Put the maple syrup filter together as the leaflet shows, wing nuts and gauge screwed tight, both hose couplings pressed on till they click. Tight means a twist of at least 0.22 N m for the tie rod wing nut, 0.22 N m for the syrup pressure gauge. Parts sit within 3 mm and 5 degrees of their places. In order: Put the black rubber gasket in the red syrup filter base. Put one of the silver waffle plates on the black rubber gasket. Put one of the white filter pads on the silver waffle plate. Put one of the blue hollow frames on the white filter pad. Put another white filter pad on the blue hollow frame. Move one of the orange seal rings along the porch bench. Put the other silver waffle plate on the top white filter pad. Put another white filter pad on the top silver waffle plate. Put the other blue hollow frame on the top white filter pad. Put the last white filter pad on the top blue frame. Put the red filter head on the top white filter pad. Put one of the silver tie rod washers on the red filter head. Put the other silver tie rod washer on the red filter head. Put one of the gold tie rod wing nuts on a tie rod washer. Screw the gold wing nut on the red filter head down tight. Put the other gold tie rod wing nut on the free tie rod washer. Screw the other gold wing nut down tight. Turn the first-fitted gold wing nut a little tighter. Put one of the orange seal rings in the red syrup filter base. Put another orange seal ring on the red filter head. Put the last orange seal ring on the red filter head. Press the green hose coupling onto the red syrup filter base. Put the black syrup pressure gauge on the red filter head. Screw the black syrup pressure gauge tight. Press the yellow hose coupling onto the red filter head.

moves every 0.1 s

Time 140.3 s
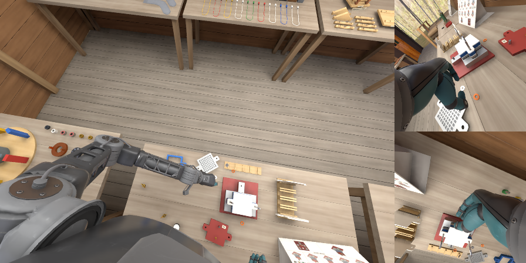C571 R575696168534550580480587455015t515531625i521562625m504561625r488562622e617582148 L516720248500600500401500515018t517477606i517430608m506456574r490460566e414633277

hold
hold
hold
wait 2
B499501505
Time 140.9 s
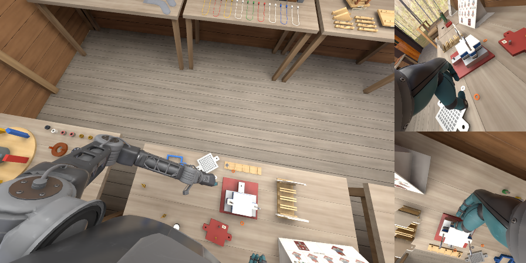C571 R575696168535549580480587455015t515531625i521562625m504561625r488562622e617582148 L516720248500600500401500515018t517477606i517430608m506456574r490460566e414633277

B498506518
B497512536
B496517552
B495519561
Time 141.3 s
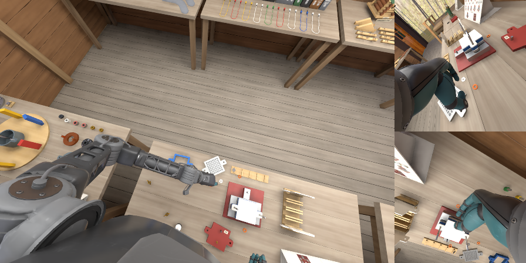C570 R569697168535550580480587455015t515531625i521562625m504561625r488562622e611584144 L511722249500600500401500516018t517477606i517430608m506456574r490460566e412634279

B496520562
B497518555
B498514542
B500507523
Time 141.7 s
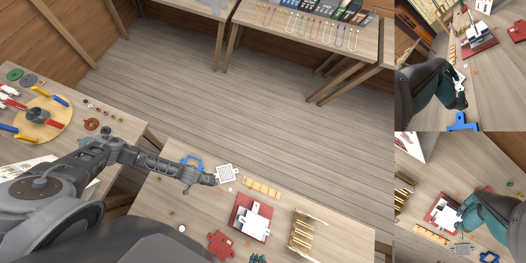C570 R567697172535550580480587454015t515531625i521562625m504561625r488562622e609584150 L508722252500600500401500515018t517477606i517430608m506456574r490460566e408634281

hold
hold
hold
hold
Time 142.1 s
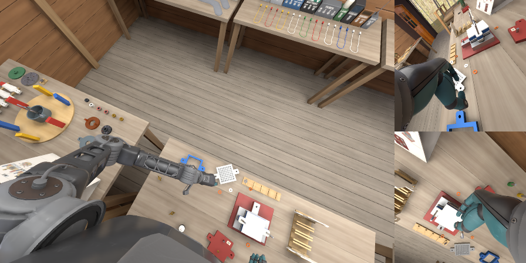C571 R575697167536550579480587455015t515531625i521562625m504561625r488562622e616583146 L517721248500600500401500517018t517477606i517430608m506456574r490460566e415634278

hold
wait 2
Lt501503505i499495506
Lt501512514i498484515
Lt501524517i498472516
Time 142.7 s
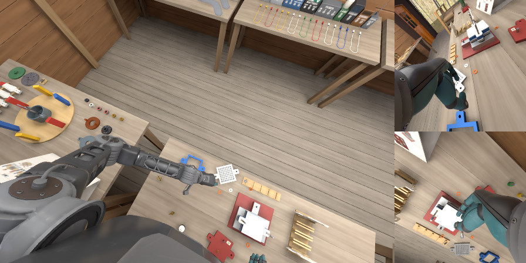C571 R575697167536550579480587455015t515531625i521562625m504561625r488562622e616583146 L517721248500600500401500517022t517478609i516427612m506456574r490460566e415634278

Lt498528512i499474509
Lt500524503
Lt498513499i501493498
Li501497499
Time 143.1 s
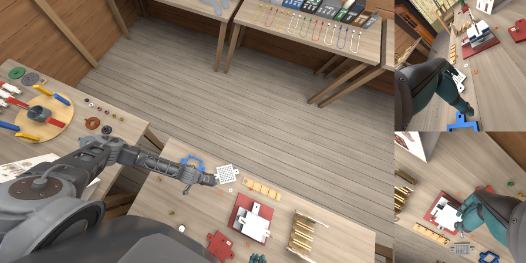C571 R575697167536550579480587455015t515531625i521562625m504561625r488562622e616583146 L517721248500600500401500517069t517510624i515397625m506456574r490460566e415634278

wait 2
Ri500501500
Rt500495501i500508502m500496497r500499499
Rt499481502i498522503m501485483r501488491
Rt500467500i496534500m502482466r502479473
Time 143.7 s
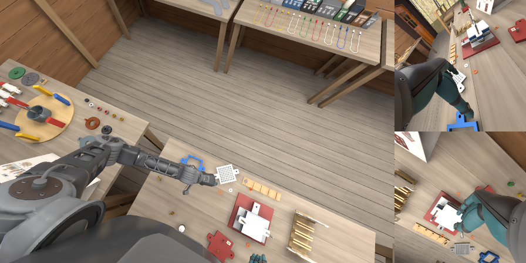C571 R575697167536550579480587455022t515526626i521571628m504555620r488559619e616583146 L517721248500600500401500517071t515512623i515395624m506456574r490460566e415634278

Rt501465498i495533497m502489459r502479455
Rt501473496i496523495m501498469r502490457
Rm500501484r500501475
Rm500500493r500500491
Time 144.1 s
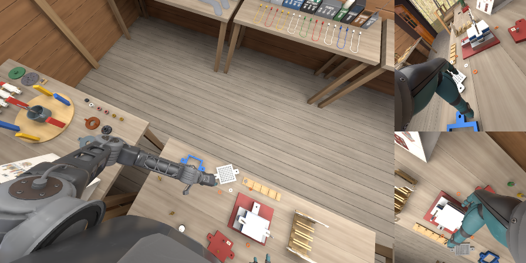C571 R575697167536550579480587455070t515490623i515605624m506544577r490539570e616583146 L517721248500600500401500517071t515512623i515395624m506456574r490460566e415634278

Ri500501500r500501496
hold
hold
hold
hold
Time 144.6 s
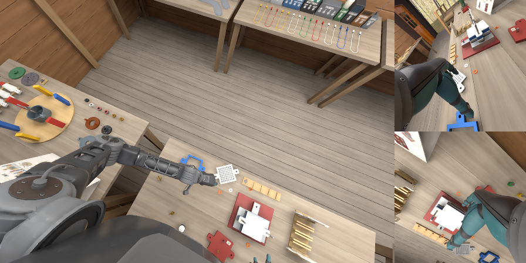C571 R575697167536550579480587455072t515488623i515606624m506544574r490540566e616583146 L517721248500600500401500517071t515512623i515395624m506456574r490460566e415634278

hold
R499498511499507504500t500513502i500494502 L502503501503507497500t500494502i500512502
R498496522497515509500t500517502i500489502 L505506502507514494500t500489501i500518501
R497495533496521513500t500516501i500488501 L507509504510519491500t500489501i500516501
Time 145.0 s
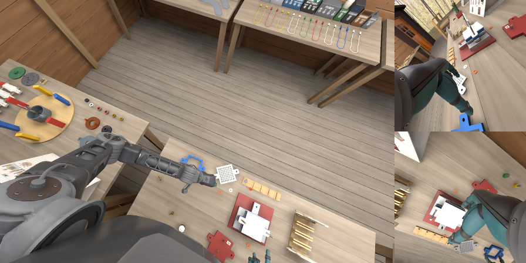C571 R575696172542555572466583456055t515501625i515597626m506544574r490540566e617581146 L518723249507600506405504530056t516504625i515409625m506456574r490460566e417633279

R496496537496525515500t500511500i500489500 L508511504511523490500t499489500i499512500
R496497541496526517500t500511500i500490500 L508512505511525489500t499490499i499511500
R497498541496527517500t500507500i500488500 L509512506511525489500t500489500i500505500
R497499540496527517500t500506500i500489500 L508512505512525489500t500488500i500505500
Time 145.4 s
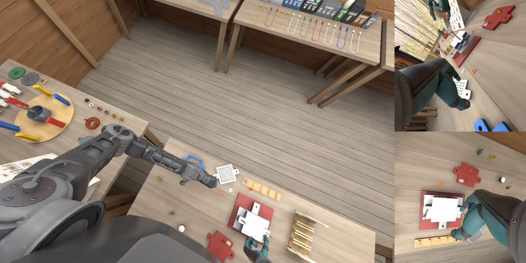C571 R573696188552570550434569472036t515512625i515583626m506544574r490540566e618579148 L523728251527595517423511562038t515491624i515420625m506456574r490460566e425630286

R496501540496526517500t500503500i500497500 L508512506512525489500t500497500i500504500
R498503541495526517500i500497500 L508512506512525489500t500495500i501509499m500500497r500500497
R499506540495527516500t500498500i500499500 L509512506512525489500i500501500m500500501r500500501
R498508540495527516500t500502499i500494499m500500499r500500499 L508513505511525490500t500501500m500500501r500500501
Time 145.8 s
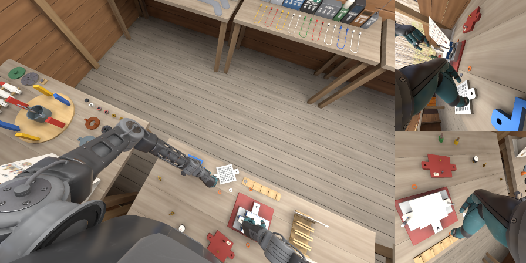C571 R572698204548584525413550499033t515514625i515579626m506544574r490540566e619583153 L527732253549585519452508588030t515486624i515425625m506457573r490460565e436627291

R498510540495526517500t500502500i500499500m500499500r500499500 L508512506511524490500t500498500
R499512540496526517500t500506499i500495499m500500499r500500499 L507509505509519492500
R499514539496527517500t500501500i500501500m500500501r500500501 L504507503506514495500
R499516539495527517500 L503504502504508497500
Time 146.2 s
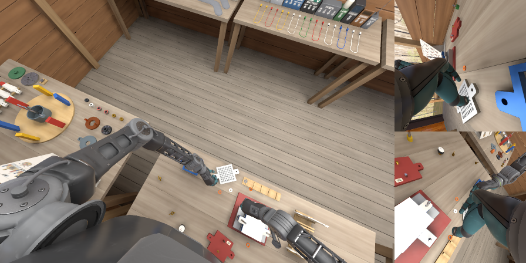C571 R571704220532595504410529531027t515518624i515576625m506544574r490540566e620590161 L530736255562577514477501597030t515484624i515423625m506456574r490460566e445626290

R500518540495527517500e500518528
R500521539496527516500
R501523539496527516500 L500500500500500500500
R500525538496526517500
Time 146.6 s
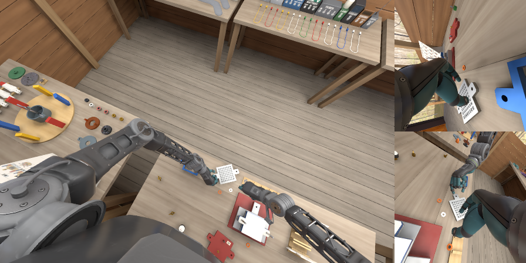C571 R571713237507599489424512563029t515516624i515577625m506544575r490540567e619598173 L530736255563577514478500598030t515484624i515423625m506456574r490460566e445626290

R500526539496526517500
R500528538496527516500
R500530537496527516500
R500531537496527516500
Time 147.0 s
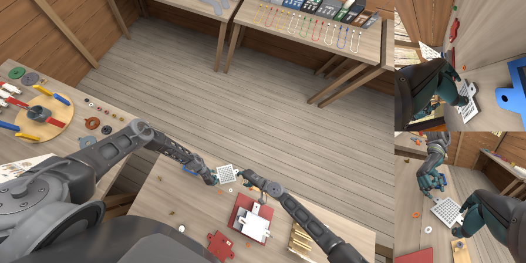C571 R570725253478597486452502588029t515516624i515577625m506544575r490540567e613611181 L530736255563577514478500598030t515484624i515423625m506456574r490460566e445626290

R500531535496526516500
R500525527497520513500
R500518518498514508500
R500510510499508504500
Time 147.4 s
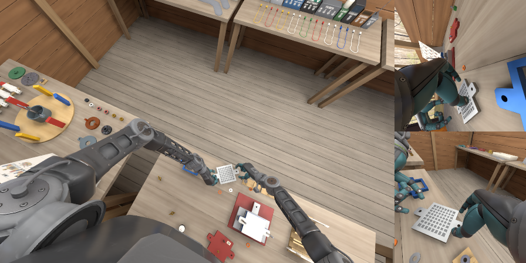C571 R569735263460591490476500597029t515516624i515577625m506544575r490540567e601625185 L530736255563577514478500598030t515484624i515423625m506456574r490460566e445626290

R500504505500504502500
R500501501
hold
hold
hold
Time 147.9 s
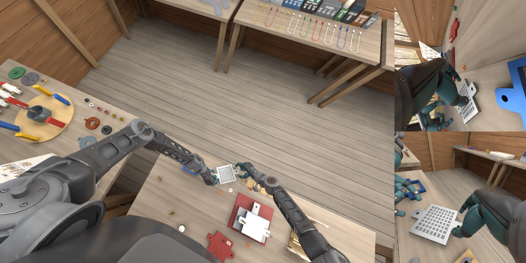C571 R569735264458591491478499598029t515516624i515577625m506544575r490540567e599627186 L530736255563577514478500598030t515484624i515423625m506456574r490460566e445626290

hold
R502510501 L500510501
R503519501 L500519501
R501521500 L500520499
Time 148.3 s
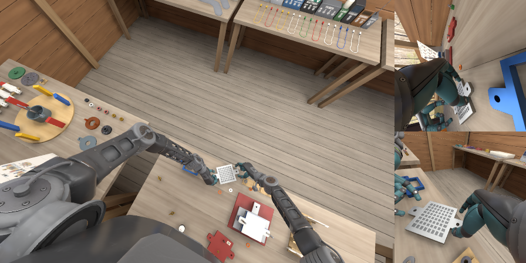C571 R570740264458590491478499598029t515516624i515577625m506544575r490540567e596629187 L530741255563577514478500598030t515484624i515423625m506456574r490460566e447628287

R501517500 L501516499
R501513501 L501513500
R500511500 L500510500
L499506500
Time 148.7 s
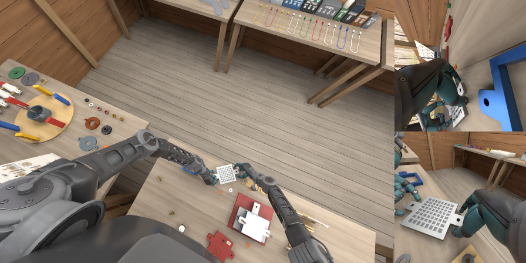C571 R570745264458590491478499598029t516516624i515577625m506544575r490540567e590633191 L531745255563576514478500598030t514484624i514423625m506456574r490460566e449632282

R500502500
Rt499500500
Lt502500500i501499500
Rt498504500i499496500 Lt502495500i501505500
R500499499 L500500500t501495500
R499497499i500496500 L500498500
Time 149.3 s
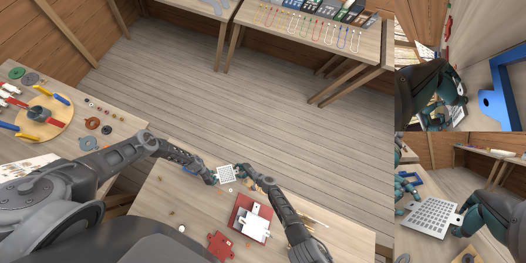C571 R570745264458591491478500598028t516517624i515575625m506544575r490540567e590633191 L530745255563576514478500598028t514483624i514423625m506456574r490460566e449632282

R499498500500500500500t499504500i500495500 L500499501t501495500i501505500
Rt500504500 Lt501496500i500505500
Ri500496500 Li500504500
Rt500504500i500495500 Lt500496500i500505500
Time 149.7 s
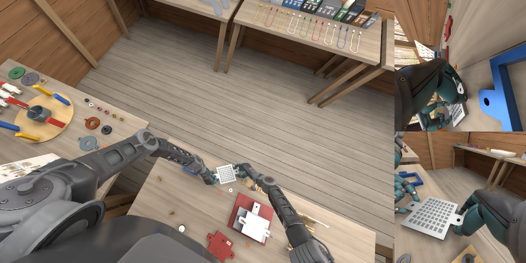C571 R570745264459591491478500598019t515522624i515570625m506544575r490540567e590633191 L530745255563577514478500598019t515477624i515430625m506456574r490460566e449631282

Rt500504500 Lt500496500i500505500
Rt500504500i500495500 Lt500496500i499500500
Rt501505499i501494499m500500499r500500499 Lt501494499i501507499
Rt502518495i503482494m500500497r500500497 Lt502482495i503519494m500500497r500500497
Rt503529490i505472489 Lt503471490i505530489
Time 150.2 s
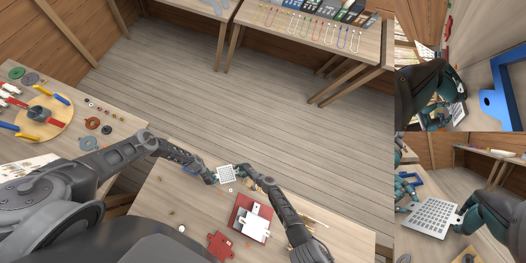C571 R570745264459591491478500598015t515525624i516566625m506544573r490540565e590633191 L531745255563577514478500598014t515474624i516432625m506456573r490460565e449631282

R500499500t503531488i505470487m500500497r500500497 L500499500t503469488i505531487m500500497r500500497
R500493500t503532488i503470487m500500497r500500497 L499493500t502469488i504532487m500500497r500500497
R500486499t501524491i500476489m500500497r500500497e516489494 L499485500m500500497r500500497
R502471501t504525490m500500497r500500497e528479490 L500471500m500500497r500500497
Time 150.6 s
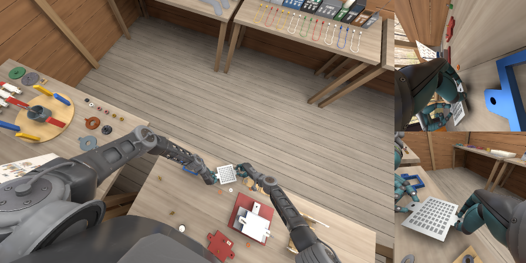C571 R570740264459591491478500598006t516531623i518560624m506544569r490540561e593631189 L530741255563577514478500598013t515473624i516433625m506456569r490460561e448630285

R503459502m500500497r500500497 L501460501t503472490i504529489m500500497r500500497
R501452499500499500500 L500452501t502481494i503522493m500500497
R500449498m500500497r500501497 L500449500m500500497r500499497
R500448499 L501448500t502477492i503525491m500500497
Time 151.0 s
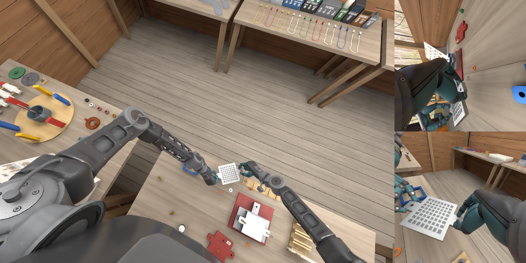C571 R570720264459591491478500598005t518532623i519560624m506544566r490541558e608617183 L530721255563577514478500598014t515473624i516432626m506456565r490459557e442618298

R500451500m500500497e527462496 L501451500t503474491i504528489
R500460499m500501498r500501499e520468498 L500460500t503471489i505531487m500499498r500499499
R500470499 L501471501t503470488i506532486
R499484499 L500484500m500499499r500498499
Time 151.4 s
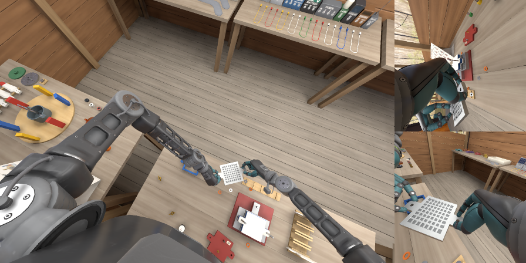C571 R570705264459591491478499598006t518532623i519560624m506545563r490542556e617604182 L530706255562577514478500598014t515473624i515433625m506455563r490458556e441606306

Li505532487
hold
hold
B500500499
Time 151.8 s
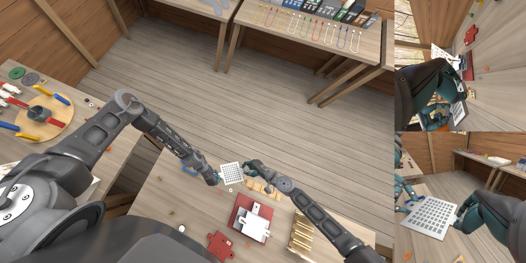C571 R570705264459591491478500598006t518531623i519560624m506545563r490542556e617603182 L530705255562577514478500598014t516473624i516433625m506455563r490457556e441605307

B500499494
B500498484
B500497472
B500496460
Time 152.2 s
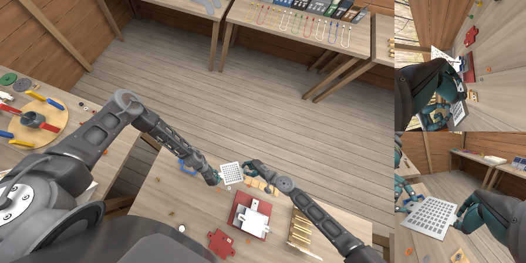C570 R571706264459591492480500598006t517531623i519561624m506545563r490542556e617604182 L531706255563577513480500598014t516473624i516433625m506455563r490457556e440606308

B500495450
B501493441
B501492434
B501492428
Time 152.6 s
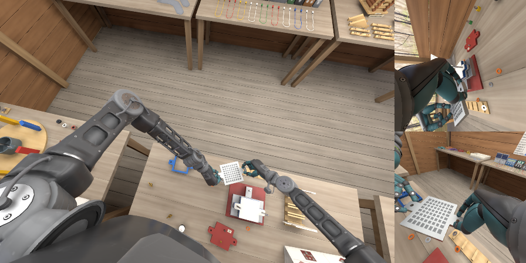C571 R569705262459591493481499598006t517531623i519561625m506545563r490542556e614603181 L529705254563577512481500598014t516473624i516433625m506455563r490457556e437606308

B502492423
B503492420
B503491419
B503491421
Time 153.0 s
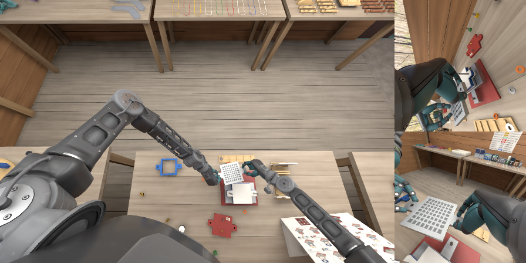C571 R569703256458591493483500599006t517531623i519561625m506545563r490542556e612602175 L529704249563577511483500599014t516473624i516433625m506455563r490457556e438604304

B504492424
B504493428
B504494434
B504495442
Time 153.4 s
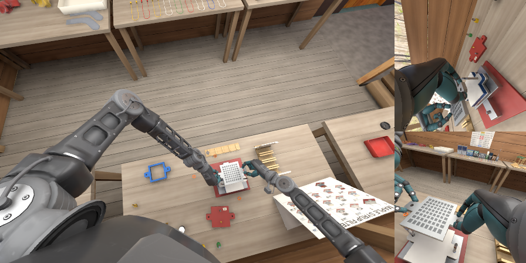C570 R572704263459591492480500598006t517531623i519561625m506545563r490542556e617602182 L532704255563577513480500598014t516473624i516433625m506455563r490457556e440604307

B503496452
B502497462
B502498473
B501499485
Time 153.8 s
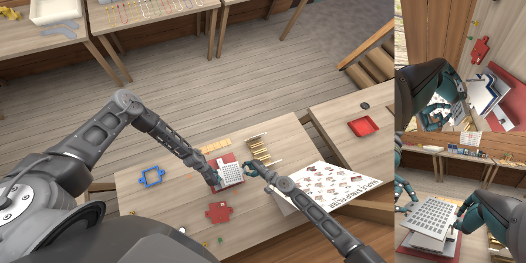C570 R567706266459591492479499598006t517531623i519561625m506545563r490542556e613604184 L527706257563577514479500598014t516473624i516433625m506455563r490457556e437606310

hold
hold
hold
hold
hold
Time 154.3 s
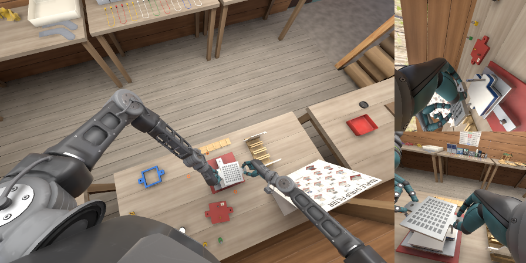C570 R566706266459591491478499598006t517531623i519561625m506545563r490542556e613604184 L526706257563577514478500598014t516473624i516433625m506455563r490457556e437606310

R497500499500497500500 L498501493502497493500
R495501498500494500500 L497503487503494485500
R491502495500493500500 L493505485504493486500
R493501496500493500500 L495503489503493492500
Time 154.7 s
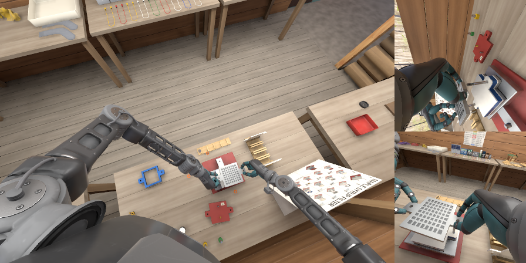C570 R564706265459591489473500596006t517531623i519561625m506545563r490542556e613605184 L525707253572567521472500596014t516473624i516432625m506455563r490457556e421620300

R496500499500494500500 L499500492501494497500
R497501499 L499501495
R498500499
hold
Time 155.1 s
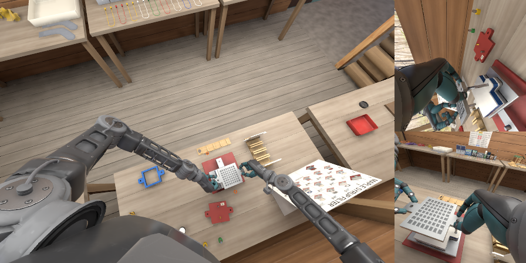C570 R563707265460591487468499595006t517531623i519561625m506545563r490542556e612606184 L525707251572565525467500594014t516473624i516432625m506455563r490457556e416624295

L501499500
hold
hold
R500500500499499500500
R499500501499499499500 L501502501500499498500
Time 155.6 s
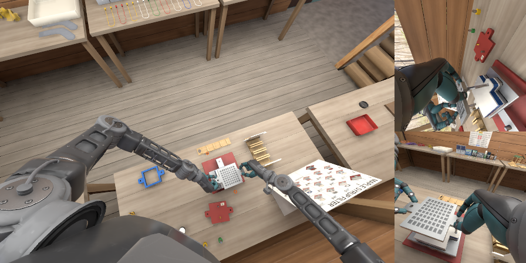C570 R563707265460591486468500595006t517531623i519561625m506545563r490542556e612606185 L525707251572565525467500594014t516473624i516432625m506455563r490457556e416624295

R499501502499499497500 L500504502499499497500
R498503500 L499506501
R500504501 L501505502500500499500
R500505499 L501505500
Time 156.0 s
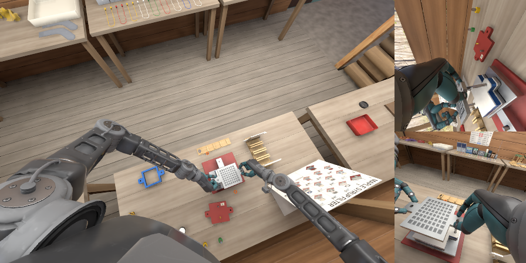C570 R563708265462592486467501595006t517531623i519561625m506545563r490542556e612606186 L525709251574563525466502594014t516473624i516432625m506455563r490457556e414627292

R500505499 L501505500
hold
R500501500
hold
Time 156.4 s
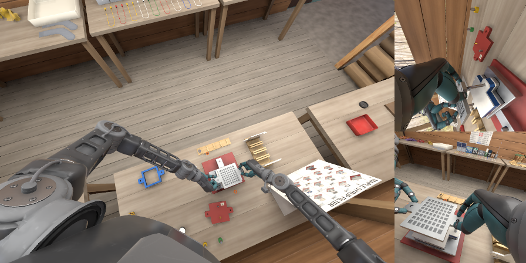C570 R563709265462592486468501595006t517531623i519561625m506545563r490542556e612607187 L525710251574563525466502594014t516473624i516432625m506455563r490457556e414627291

hold
R499510499 L500510500
R499520499 L500520500
R499526499 L500526499
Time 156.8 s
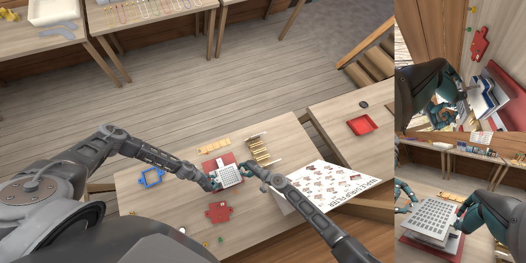C570 R563714265462591486467501594006t517531623i519561625m506545563r490542556e610610187 L524716251574563525466502594014t516473624i516432625m506455563r490457556e415629289

R500526500 L501525500
R500523500 L500522500t503470489i504532486
R500518499 L500517500
R501513500 L500513500
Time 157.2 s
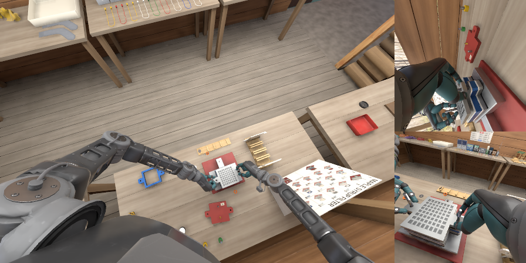C570 R563723265462591485467502594006t517531623i519561625m506545563r490542556e605617188 L525725251574563525466502594014t516473624i517433625m506455563r490457556e417634283

R501509500 L501509500
R500505500 L500504500
Rt502524490m500500499r500501500 L500501500t502477493i502525491
Rt500516494i499483492m500500502r500500502 Lt501492498i501509498
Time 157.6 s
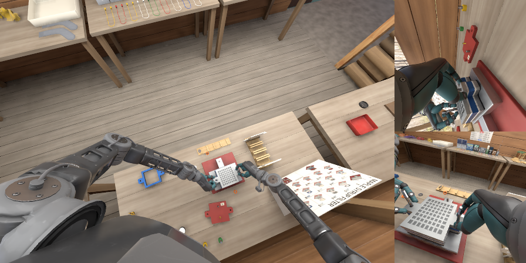C570 R563725265462591485467502594006t517531623i520561625m506545563r490542556e603619188 L525726251574563525466502594014t516473624i516433625m506455563r490457556e418635281

R500499500t499498500i497501499m500499507r500499505 Lt500501500i501499500
Rt499486501i497515501m500500508r500499505 Lt500503500i501497500
Rt500485501i498517501m500499508r500498507 L500499500t500504500i500495500
Rt500485501m500500505r500499505 Lt500510500i500489500m500501505r500502504
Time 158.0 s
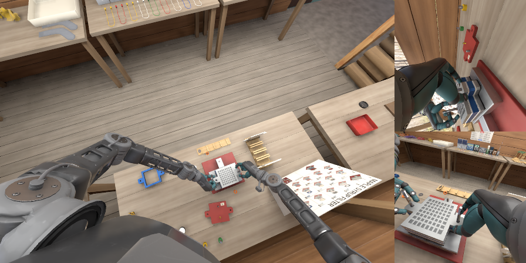C570 R563725265462592485467502594022t515521624i516572625m506544571r490541562e603619188 L525726251574562525466502594019t516477624i516430625m506455563r490457556e418635282

R501498500t500494500i499505500r500499504e503496502 L498499500i499493500m500501506r500503506
R504490501t500499500 L492495497t499505500m500500506r500502507
R509480503 L486489495m500500506r500501506
R511471504 L482483493m500500505r500500504
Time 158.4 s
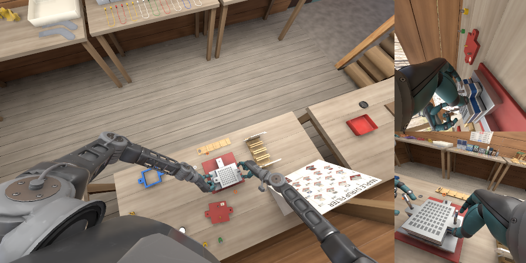C570 R565719266463592485467502594030t515516624i515577625m506544574r490540566e606615188 L521723250574563525466502594030t515484624i515422625m506456571r490460564e414634282

R510465504 L482477494t500499500m500501504r500500503
R509458504 L484469495
R507454503e518468493 L487462496m500500501
R506460502 L490458496
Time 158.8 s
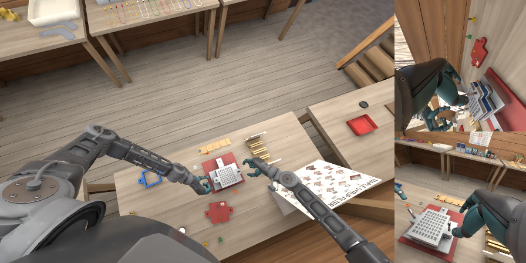C570 R569702268463592486467501594029t515516624i515577625m506544574r490540566e613604185 L514709248574563525466502594029t515484624i515422625m506457574r490459566e405627287

R504471501 L492459497
R501485500 L493467498
L495477498
R500499501 L498488499
